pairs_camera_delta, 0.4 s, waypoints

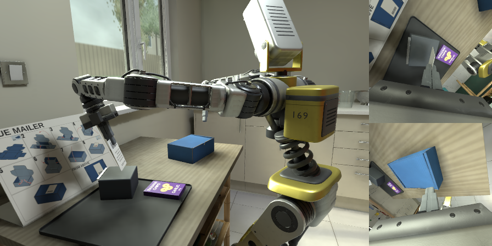R 116 -20 1262, -9 95 -31, 60 30 74, 0. L -254 64 775, 37 91 19, 93 -37 -5, 0. Base. Camera 403, -3 -98 -20

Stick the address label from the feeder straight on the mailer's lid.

R: position x=-29 y=+22 z=-7 | L: position x=+25 y=-9 z=+36 rotation rx=+0.6 ry=+18.7 rz=+3.7 grip=+1 | base forward=+0 left=+0 turn_left=+0.0
